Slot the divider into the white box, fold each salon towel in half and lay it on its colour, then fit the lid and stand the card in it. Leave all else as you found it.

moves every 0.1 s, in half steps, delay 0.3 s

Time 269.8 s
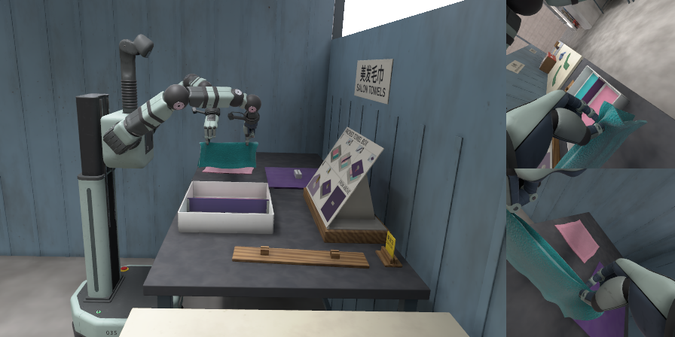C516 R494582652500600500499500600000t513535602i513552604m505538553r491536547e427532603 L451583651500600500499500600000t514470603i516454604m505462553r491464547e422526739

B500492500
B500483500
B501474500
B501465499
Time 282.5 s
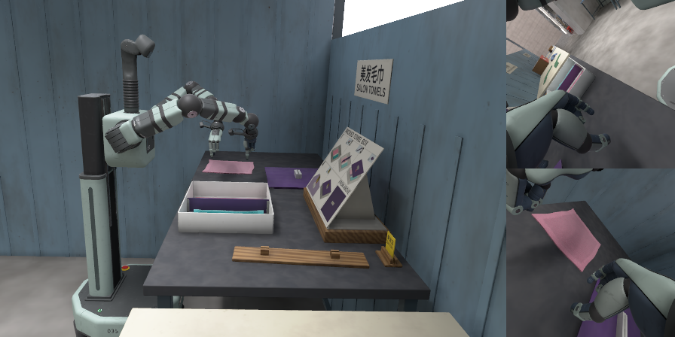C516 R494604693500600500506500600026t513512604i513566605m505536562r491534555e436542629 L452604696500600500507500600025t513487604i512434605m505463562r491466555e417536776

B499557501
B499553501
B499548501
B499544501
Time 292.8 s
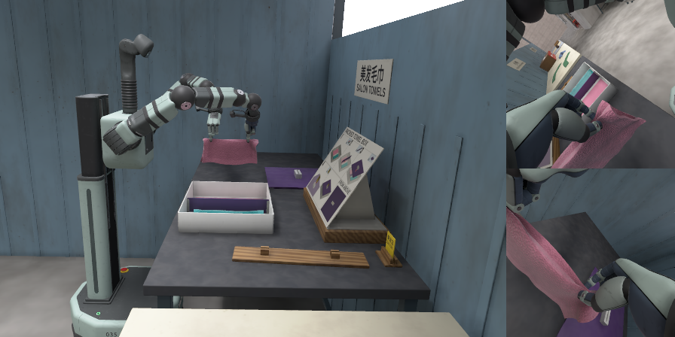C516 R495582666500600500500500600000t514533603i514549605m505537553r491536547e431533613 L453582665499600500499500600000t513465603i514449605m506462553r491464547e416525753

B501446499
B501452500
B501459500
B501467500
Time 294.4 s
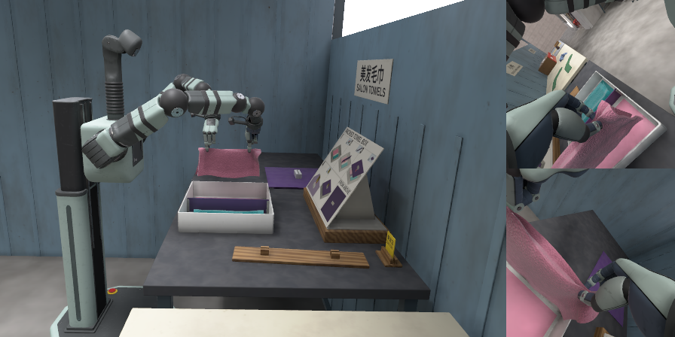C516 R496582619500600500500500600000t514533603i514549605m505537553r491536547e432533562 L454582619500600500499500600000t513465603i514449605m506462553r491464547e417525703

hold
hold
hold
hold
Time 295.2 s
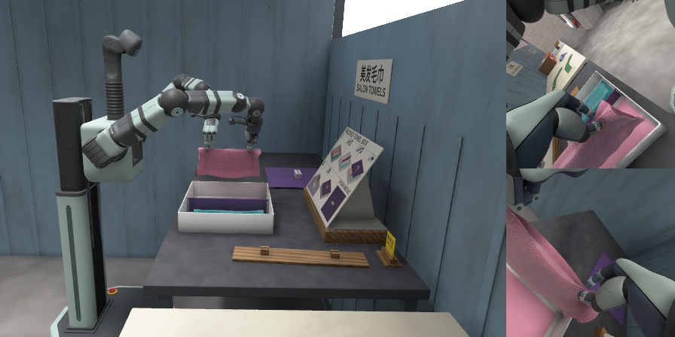C516 R496582619500600500500500600000t514533603i514549605m505537553r491536547e432533562 L454582619500600500499500600000t513465603i514449605m506462553r491464547e417525703

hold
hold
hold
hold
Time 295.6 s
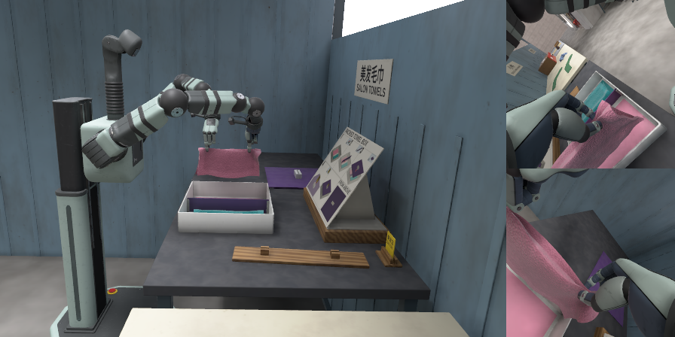C516 R496582619500600500500500600000t514533603i514549605m505537553r491536547e432533562 L454582619500600500499500600000t513465603i514449605m506462553r491464547e417525703

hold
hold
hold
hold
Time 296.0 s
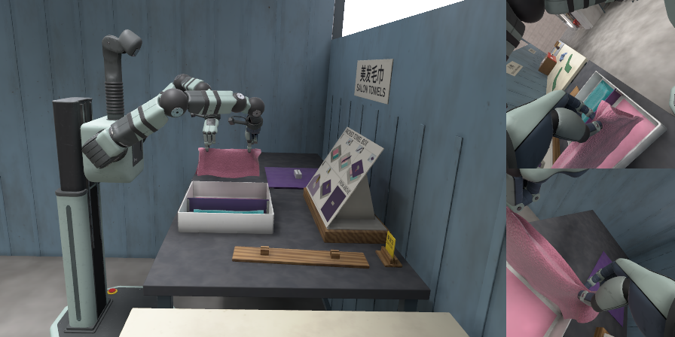C516 R496582619500600500500500600000t514533603i514549605m505537553r491536547e432533562 L454582619500600500499500600000t513465603i514449605m506462553r491464547e417525703

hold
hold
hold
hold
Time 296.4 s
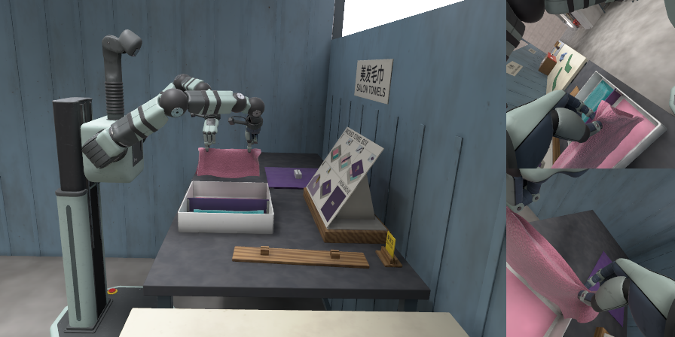C516 R496582619500600500500500600000t514533603i514549605m505537553r491536547e432533562 L454582619500600500499500600000t513465603i514449605m506462553r491464547e417525703

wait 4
R501512497 L500514500
R504530495 L502532499
R508554495 L504554502500502500500
R509570499 L503570508
R505578508 L500578514
R499576513 L498578516499500498500
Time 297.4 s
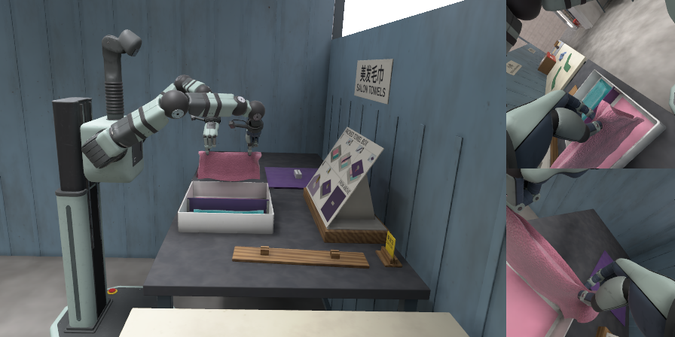C516 R497587619500600500500500600000t514533603i514549605m505537553r491536547e433535562 L454587619500600500499500600000t513465603i514449605m506462553r491464547e418526703

R497566495 L497568495
R497556471 L496556472
R499548451 L497548452
R498546442 L499546443e539528450
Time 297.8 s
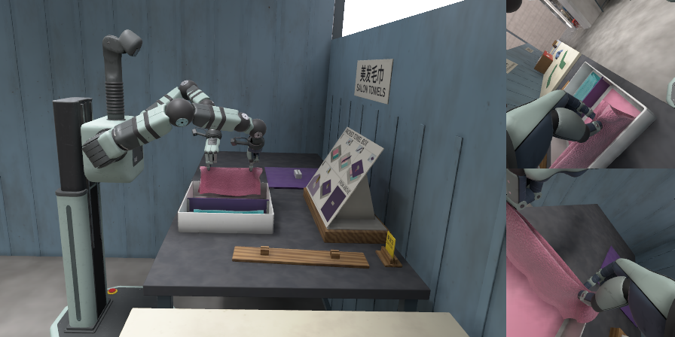C516 R498603620500600500500500600000t514533603i514549605m505537553r491536547e437541562 L455604622500600500500500600000t513465603i514449605m506462553r491464547e423532704

R498544442 L498544442e539530446
R497542445 L496544443e533528445
R498540446 L497542445e530528444
R498540449 L498540449e527530446
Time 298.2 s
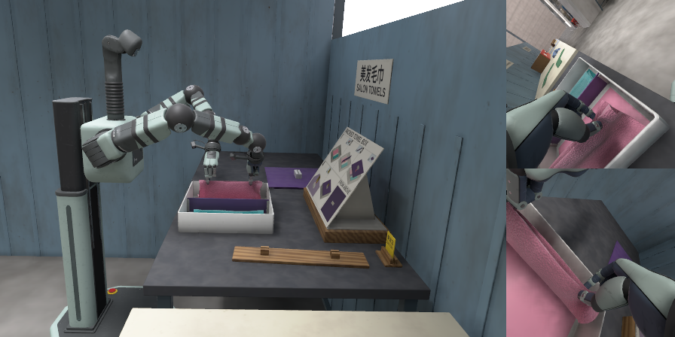C516 R498614610500600500500500600000t514533603i514549605m505537553r491536547e438544556 L455615611500600500500500600000t513465603i514449605m506462553r491464547e430537697

R499536458 L497536459e521526455
R497530471 L497530471e516524466
R497516485 L497516485e510516482
R498504497500500500500 Le504508492
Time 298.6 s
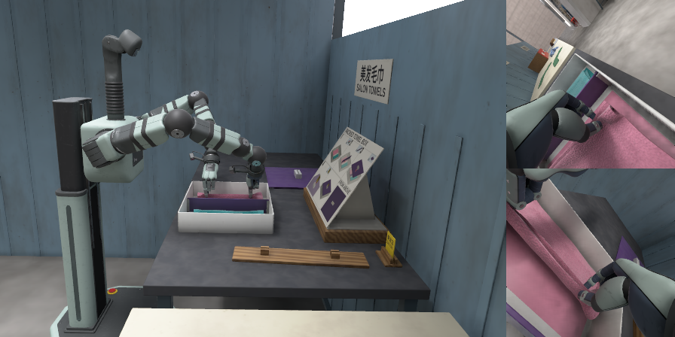C516 R498624598500600500500500600000t514533603i514549605m505537553r491536547e438549549 L455625599500600500500500600000t513465603i514449605m506462553r491464547e437544683

hold
hold
hold
hold
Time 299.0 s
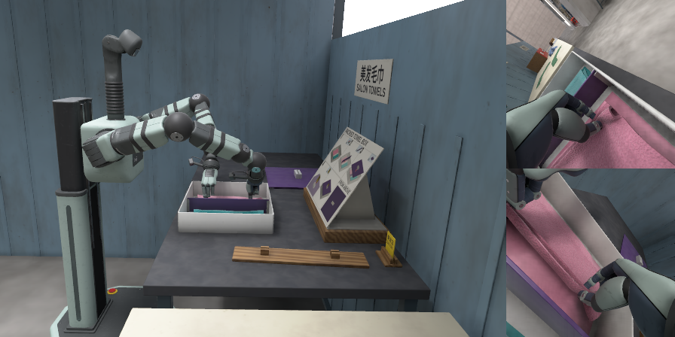C516 R498627596500600500500500600000t514533603i514549605m505537553r491536547e438550548 L455627597500600500500500600000t513465603i514449605m506462553r491464547e438545681

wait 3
R498496501t500510496i501488495 L498498501t501491496i502514495
R498494501t500499499i500499499m500499503r500499503 L498496501t500503500i500503499m500502503r500501503
Rt499485501i499512501m500499506r500499504 Lt499517501i499490500m500500505r500500506
R498496501t499481501i499516501r500497506 Lt499521501i499486500m500501506r500502508
Rt499481501i499517501r500498506 L498498501t500521501i499484500
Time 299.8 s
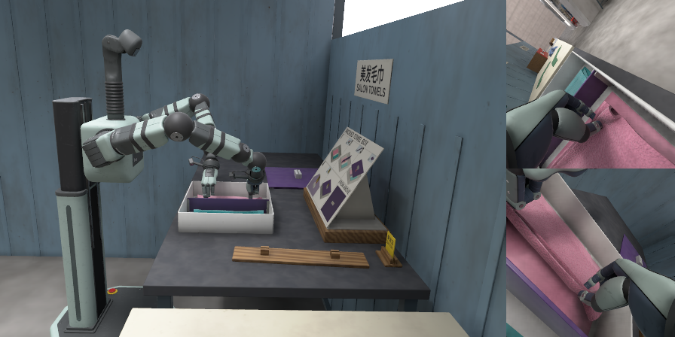C516 R498626596500600500500500600000t513532603i513549605m505537553r491536547e438550548 L455627597500600500500500600000t513465603i514449605m506462553r491464547e438545681

R497496502t500490500i500509500m500500502r500499505 L498494501t500511500i500492500m500500505
R497486502i500503500m500500504 L498484501t500504500
R498470501 L498470501i500501500
R497440499i500499500 L498440501
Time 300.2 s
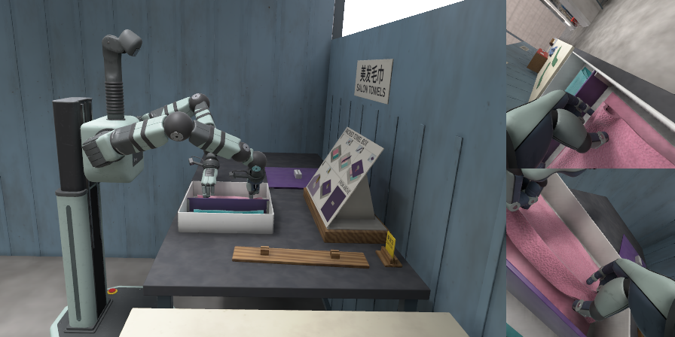C516 R498626596500600500500500600025t512513604i512566606m505536559r491533554e438550548 L455626597500600500500500600026t513487604i512434605m506464560r491466555e438545681

R495416496 L500418507
R489418479 L511430536502492499500
R485434459500502500500 L525454567500482500500e477484560
R484450446500504500500 L536476591500476500500e478498576
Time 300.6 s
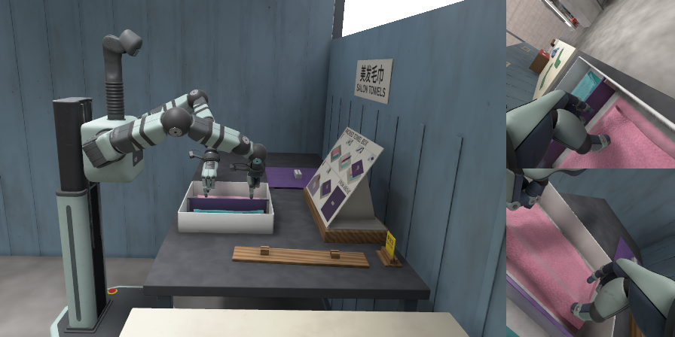C516 R499617596500600500500500600026t513512604i513566606m505536562r491533556e437546548 L455617597500600500500500600026t513488604i512434605m506463562r491466555e436541682

R483458442500504500500 L541486602500474500500
R479462439500504500500 L540488605500474500500
R477462439500504500500 L542488604500474500500
R471468440 L545490602501472502500
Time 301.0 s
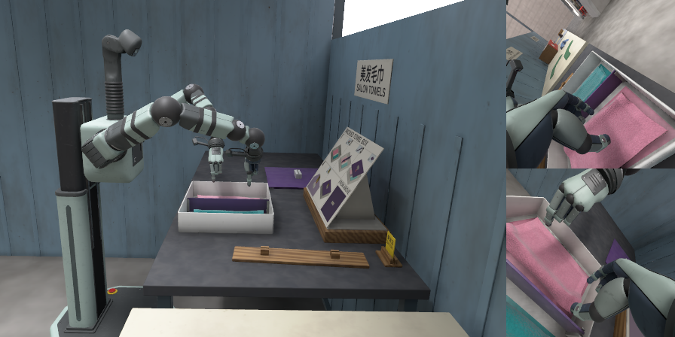C516 R496603586501600500502500600026t513512604i513566606m505536562r491534556e431538543 L461609612500600500486500599026t513488604i512434605m506463562r491466555e430536694

R469474446498504501500 L549492600501470502500
R473482455498506501500 L554494596502466499500
R477488465500506500500 L560496595502462499500e483516535
R477492469500506500500 L563498593500460500500
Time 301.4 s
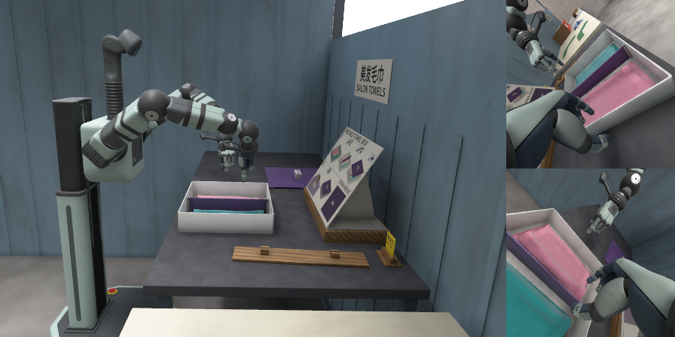C516 R491596573501600500504499600026t513512604i513566606m505536562r491534556e423533535 L471606634500600500466500594026t513488604i512434605m506463562r491466555e423536709

R477494472500506500500 L565500591500458500500
R475494473500506500500e480498477 L564498590502458499500
R472496473500506500500 L564498590502460499500
R471498471500504500500 L565500589500460500500
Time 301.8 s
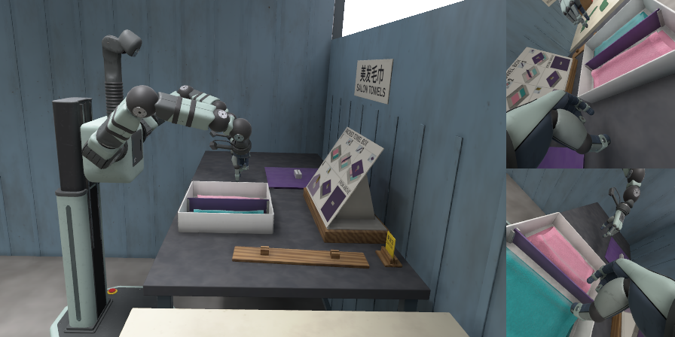C516 R486594565500600500509500600026t513512604i513566606m505536562r491534556e416530529 L485606654500600500441500581026t513488604i512434605m506463562r491466555e418539717

R471498471500504500500 L565500589500458500500
R472498473500506500500 L565498589502458499500
R472498473498506501500 L560498585502462499500
R477498479498504501500 L547498567502470499500
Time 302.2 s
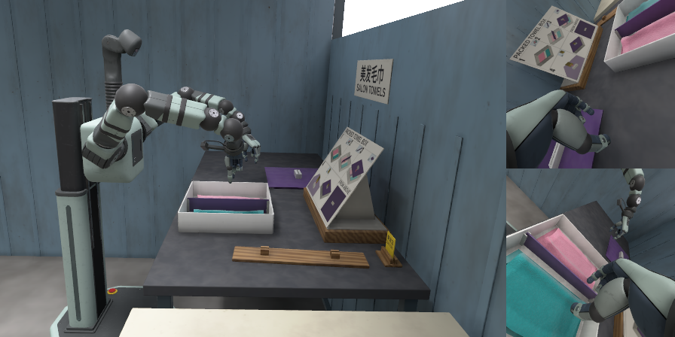C516 R480594559501600501513499599026t513512604i513566606m505536562r491534556e410529524 L499606674500600500419500559026t513488604i512434605m506463562r491466555e418540719

R484498487500504500500 L531500544499478498500
R491500494 L514498522
L503498508
L498498501502500499500
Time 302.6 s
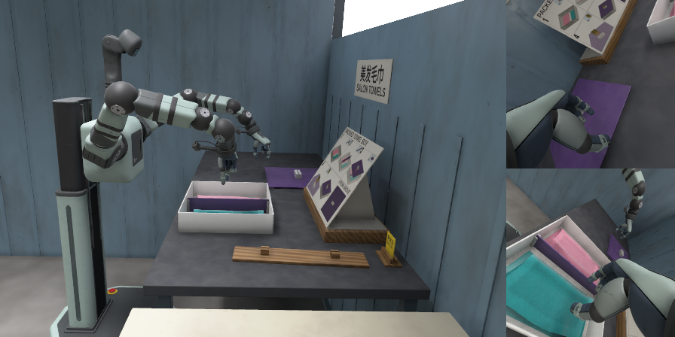C516 R475594554500600500517500599026t513512604i513566606m505536562r491534556e404527520 L512606691500600500406500535026t513488604i512434605m506463562r491466555e422543716

hold
hold
hold
R497498499 B507503500
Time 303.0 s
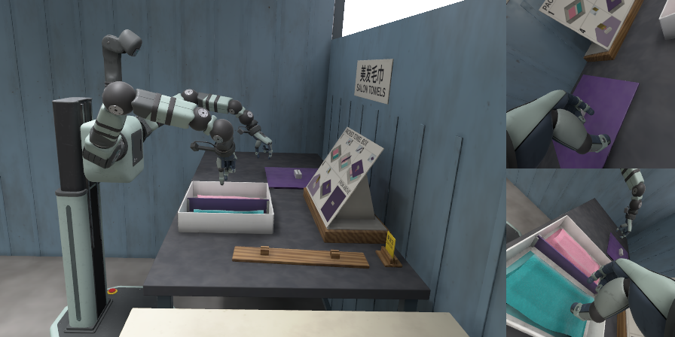C516 R475594554500600500518500598026t513512604i513566606m505536562r491534556e403527520 L513606692500600500406500534026t513488604i512434605m506463562r491466555e422543716

B518507500
B530512499
B539515499
B545518500
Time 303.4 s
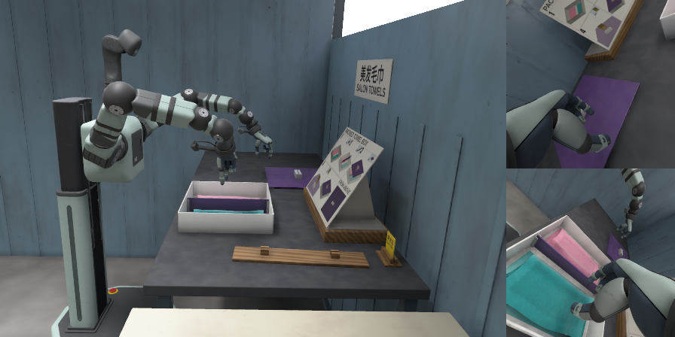C516 R476593554501600500518499598026t513512604i513566606m505536562r491534556e404527520 L514605692501600500406501534026t513488604i512434605m506463562r491466555e423543716

B545518500
B540516499
B532512499
B521508500
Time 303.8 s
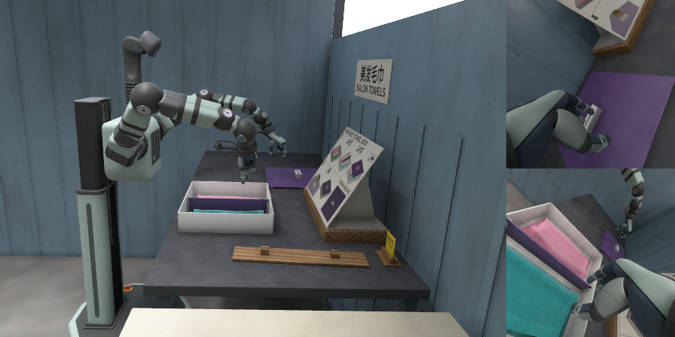C516 R495594561500600500518500598026t513512604i513566606m505536562r491534556e420527527 L533606699500600500406500534026t513488604i512434605m506463562r491466555e440543722

hold
hold
hold
hold
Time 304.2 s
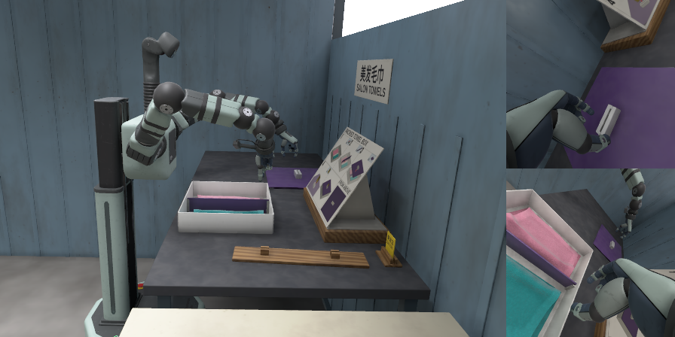C516 R507594566500600500518500598026t513512604i513566606m505536562r491534556e433527532 L545606704500600500406500534026t513488604i512434605m506463562r491466555e453543728

hold
hold
hold
hold
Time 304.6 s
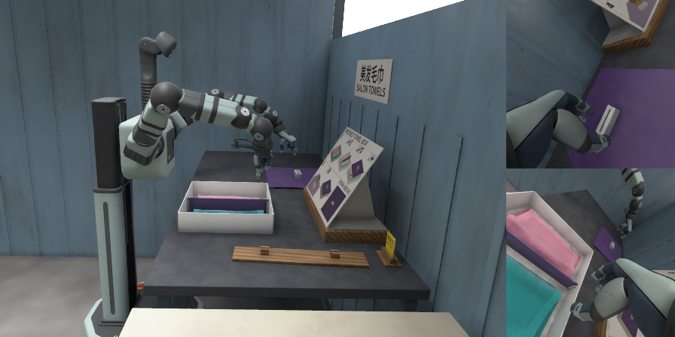C516 R505593565500600500518500598026t513512604i513566606m505536562r491534556e434527532 L543605703501600500406501534026t513488604i512434605m506463562r491466555e453543728

hold
hold
hold
Lt500502501i501496501m499500504r500500501
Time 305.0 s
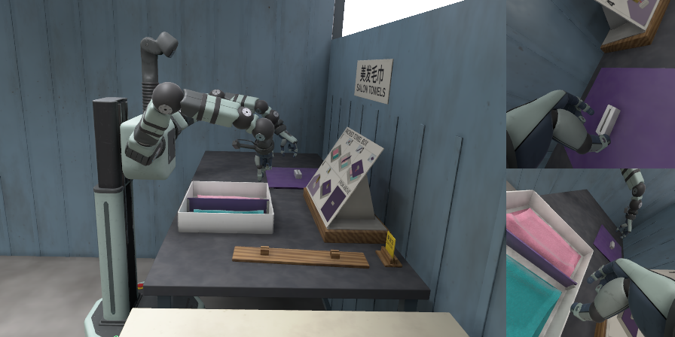C516 R506593566500600500518500598026t513512604i513566606m505536562r491534556e434527532 L544606704500600500406500534026t513488604i512434605m506463562r491466555e453543728

Lt500509501i502489501m499499517r500501511
Lt500517501i504484501m498482536r499491533
Lt500520498i504481498m498454538r498461546
Lt500515498m499454527r498446536
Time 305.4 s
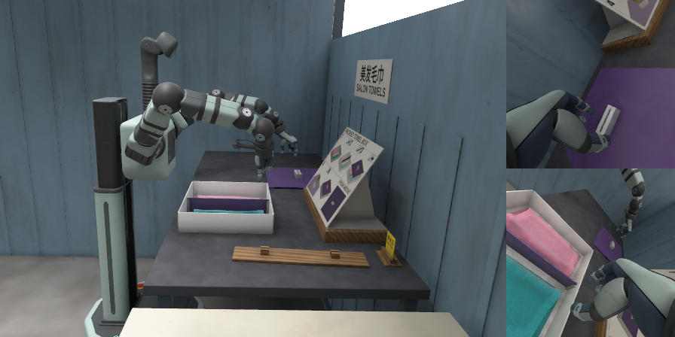C516 R506594566500600500518500598026t513512604i513566606m505536562r491534556e434527532 L544606704500600500406500534028t512489605i513432606m505464564r491466556e454543728

Lm500466509r499456517
Li501497499m500482500r500474500
Lr500489498
hold
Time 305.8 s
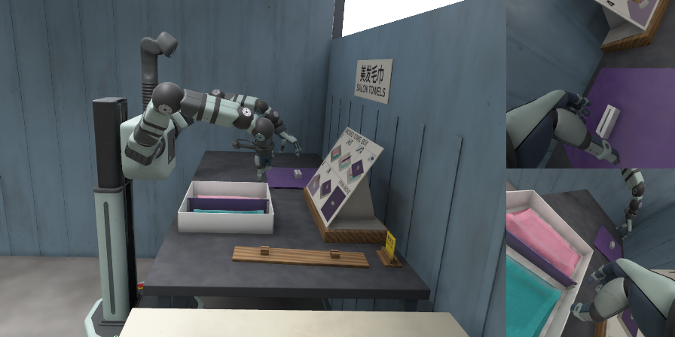C516 R506594566500600500518500598026t513512604i513566606m505536562r491534556e434527532 L544606704500600500406500534078t512509604i517413605m503423606r490428604e454543728

L503504501500496500500t500498501i500507501m500504500r500501499
L517516501500484500500t500494501i500511501m500509500r500507500
L532526501500472500500t500491501i500513501m500512500r500510500
L536528500500468500500t500488501i500512500m500512500r500511500
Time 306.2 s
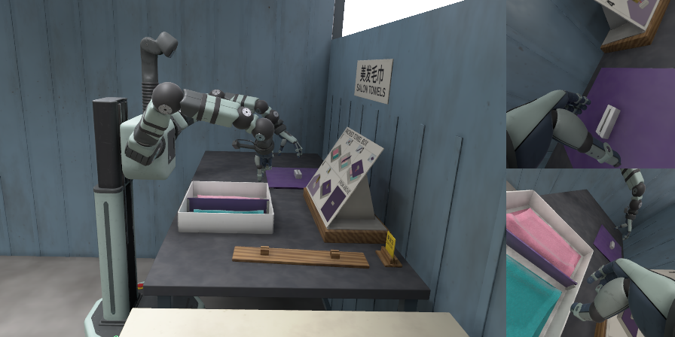C516 R506594566500600500518500598026t513512604i513566606m505536562r491534556e434527532 L544606704500600500406500533081t512510603i518412604m503412605r489411602e454543727

L533530500500468500500i500511500m500512500r500511500
L529530500500468500500i500505500m500511500r500511500
L523538502500474500500t500496498i500505500m500505500r500505500
L514554500t500494499m500504500r500505500
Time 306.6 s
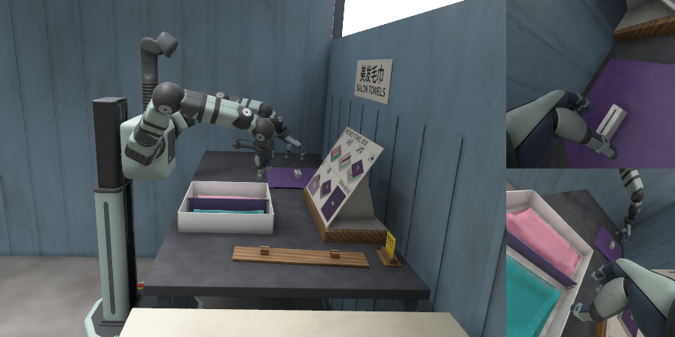C516 R506594566500600500518500598026t513512604i513566606m505536562r491534556e434527532 L552612704500600500401500512058t512498606i517428605m503426605r490424602e460547721

L506564501t500501500i500501500m500501500r500503500
L499558503t500496500i500505500m500503500
L497542502t500498500i500501500m500501500
L496520501t500496500
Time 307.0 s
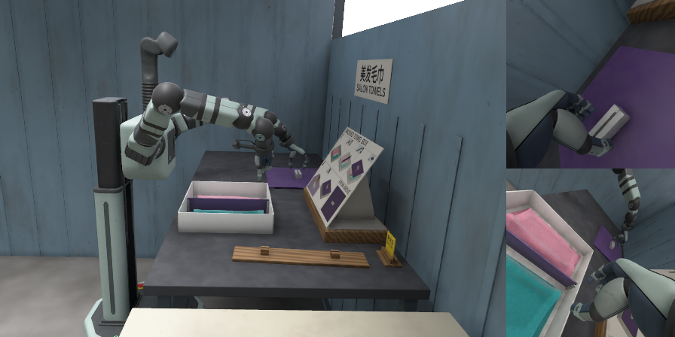C516 R506594566500600500518500598026t513512604i513566606m505536562r491534556e434527532 L556622704499600500400499500048t512493604i517433605m503432605r490431602e464551717

Lt500496500m500499500
Lt500494500i500503500m500501500
Lt500499500i500499500m500499500
L498498501500498500500t500498500i500502500m500502500r500503500
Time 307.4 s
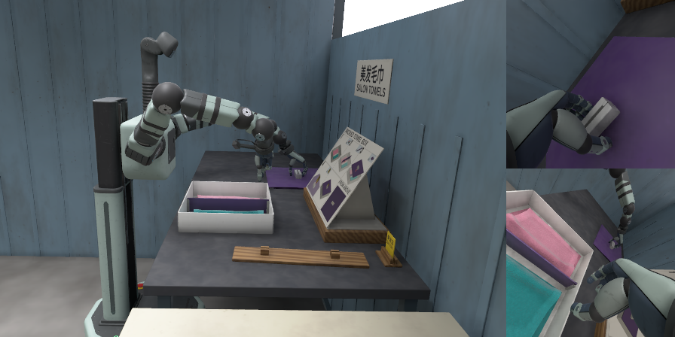C516 R506594566500600500518500598026t513512604i513566606m505536562r491534556e434527532 L556629704500600500400500500044t512491605i517434605m503434605r490432602e466556717

Lt500495500i500504500m500505500r500505500
Lt500495500m500505500r500505500
Lt500495500i500505500m500505500r500505500
Lt500495500i500505500m500505500r500505500
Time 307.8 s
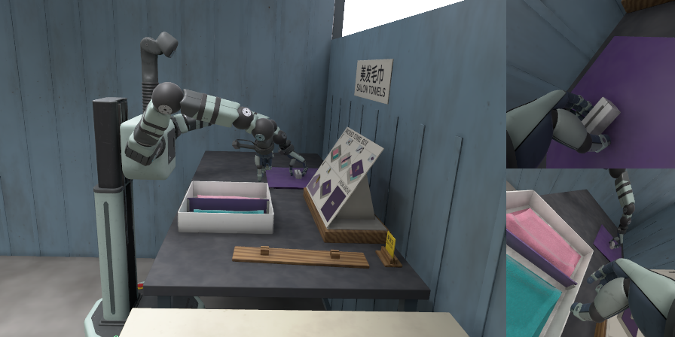C516 R506594566500600500518500598026t513512604i513566606m505536562r491534556e434527532 L556629704499600500400499500041t512488605i517435605m503434605r490434602e466556717

Lt500495500i500505500m500505500r500505500
Lt500495500i501500500m500501500r500505500
Lt500495500i500499500m500499500r500505500
Lt500498499i500502499m500501499r500501500
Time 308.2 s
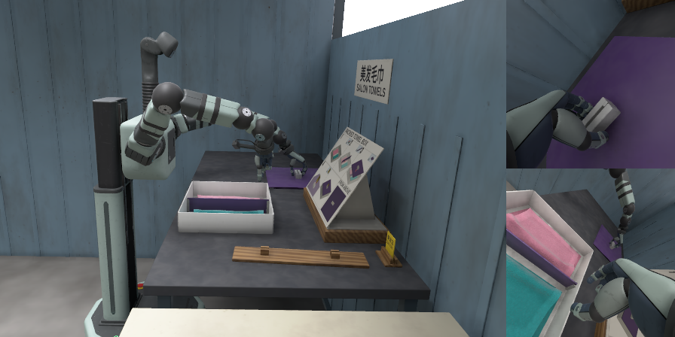C516 R506594566500600500518500598026t513512604i513566606m505536562r491534556e434527532 L556629704500600500400500499029t513482605i517440605m503440605r490440602e466556717

L496500501t501491498i500507499m500505499r500503499
Lt502484495i500511497m500507498r500505498
Lt502481494i500512497m500507498
L496490501
L494470499t502481494
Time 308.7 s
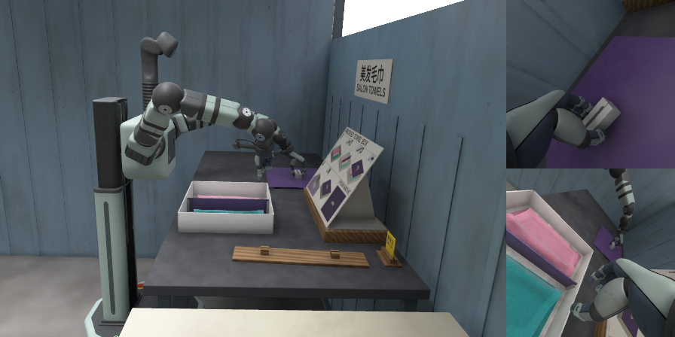C516 R506594566500600500518500598026t513512604i513566606m505536562r491534556e434527532 L556629704500600500400500500024t513478604i518442605m503442605r489442602e466556717

L490442499
L472416497t501481494r501503499
L451408499e460448531
L438412497
L431428493
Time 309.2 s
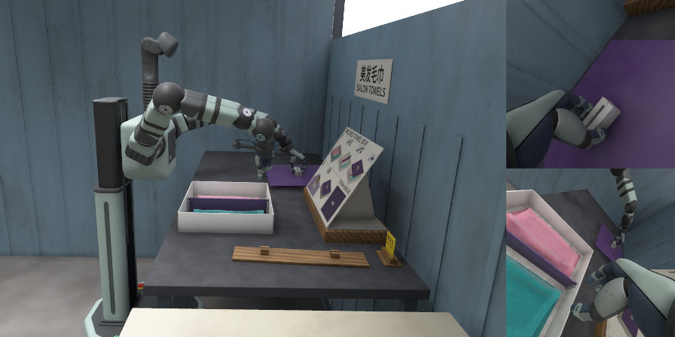C516 R506594566500600500518500598026t513512604i513566606m505536562r491534556e434527532 L555624704499600500400499500023t514478604i518442605m503442605r489443602e465553717

L421450485t499481493i499511497
L408470477
L399484466
L399492459
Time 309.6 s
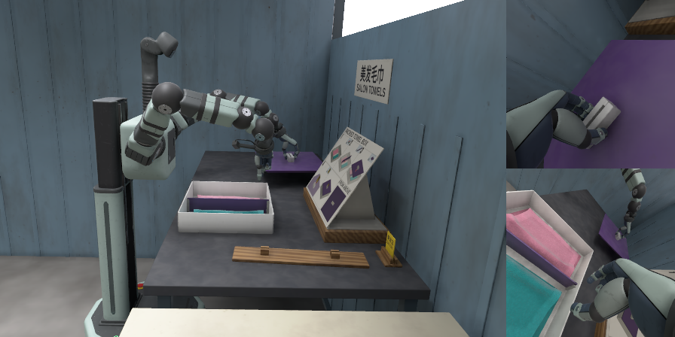C516 R506593566500600500518500598026t513512604i513566606m505536562r491534556e434527532 L543607703500600500400500499023t514478604i518442605m503443605r490443602e454541725

L407496453
L422498453
L441498462
L464496474e498498501
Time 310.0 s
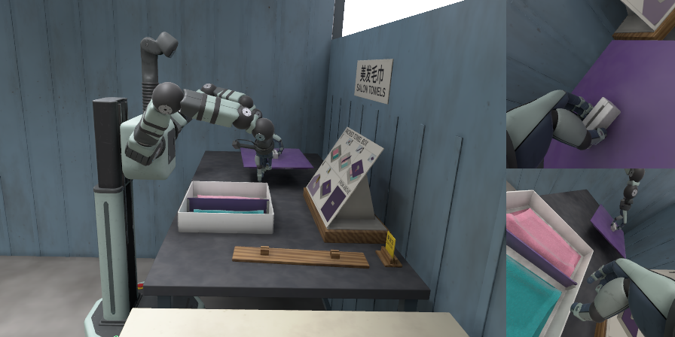C516 R506594566500600500518500598026t513512604i513566606m505536562r491534556e434527532 L523603697500600500400500499023t514478604i517442605m503442605r490443602e443536733

L482496488e503502501
Lt499481494r500502500e503502501
hold
hold
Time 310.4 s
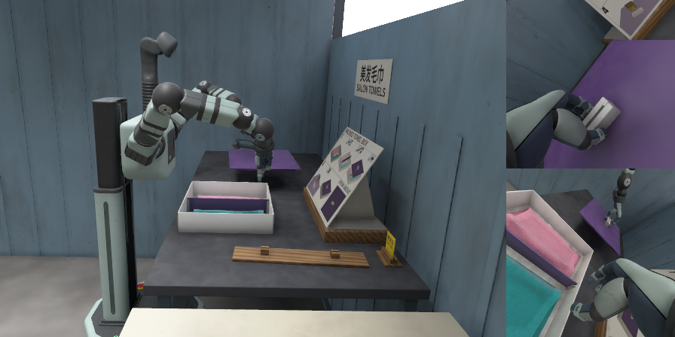C516 R506594566500600500518500598026t513512604i513566606m505536562r491534556e434527532 L510603688500600500400500499023t514478604i517442605m503442605r490443602e440534734

hold
Lr500504499
L499496498
L498494497
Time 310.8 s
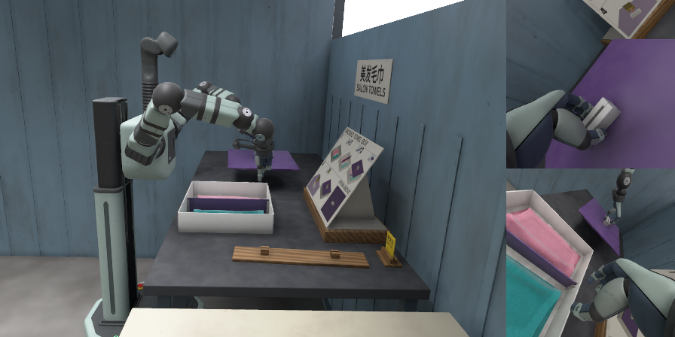C516 R506594566500600500518500598026t513512604i513566606m505536562r491534556e434527532 L509603688500600500400500499023t513478604i517442605m503442605r490442602e440534734

hold
L497496499
hold
hold
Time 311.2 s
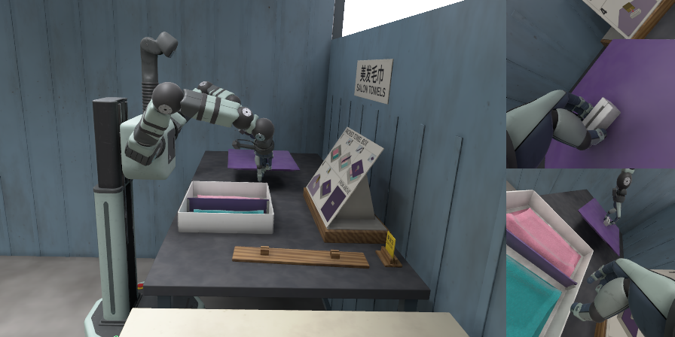C516 R506594566500600500518500598026t513512604i513566606m505536562r491534556e434527532 L509603688499600500400499499023t513478604i517442605m503442605r489443602e440534734

B498496500
B494487500
B488475500
B483465500
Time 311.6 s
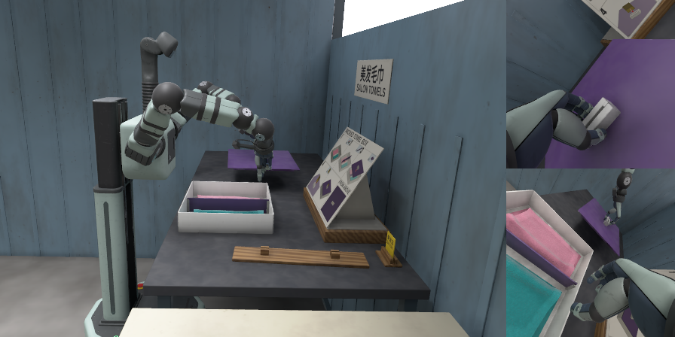C516 R506594566500600500518500598026t513512604i513566606m505536562r491534556e434527532 L509603688499600500400499499023t513478604i517442605m503442605r489443602e440534734

B479456499
B475449499
B473444499
B472442500
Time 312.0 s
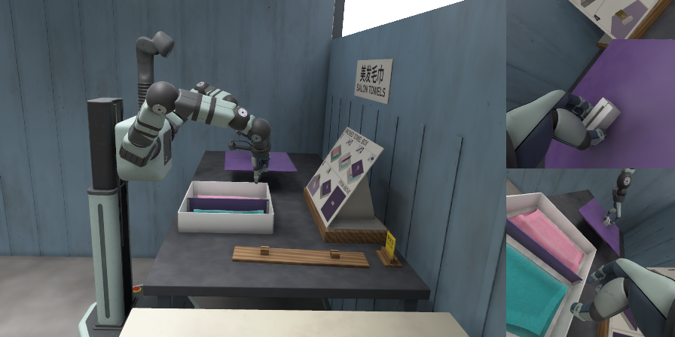C516 R500593554500600500518500598026t513512604i513566606m505536562r491534556e427527517 L504603676499600500400499499023t513478604i517442605m503442605r489443602e433534719

B472442500
Lt499481494 B473445500
B475449499
B478455499
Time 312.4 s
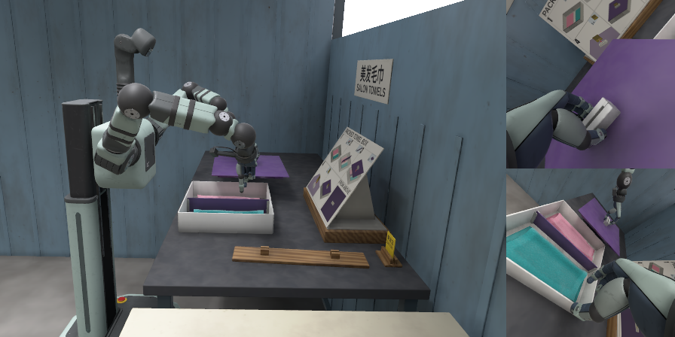C516 R490593533500600500518500598026t513512604i513566606m505536562r491534556e418527499 L494603655499600500400499500023t513478604i517442605m503442605r489443602e424534701

B482462500
B487472500
B492483500
hold
